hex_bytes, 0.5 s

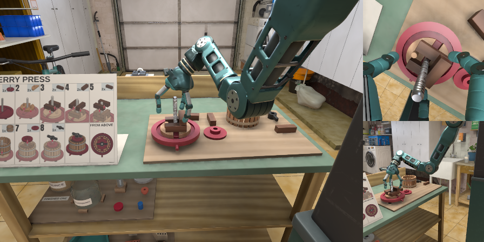R -24 336 704, -16 99 -1, 98 16 10, 103, tips 0 -59 152, 52 30 153, -52 30 152. Base. Camera 458, 0 47 88, 100 0 0

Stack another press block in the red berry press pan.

99EA465B37FCB088037E18008B67F874D7928008A7795800800800800
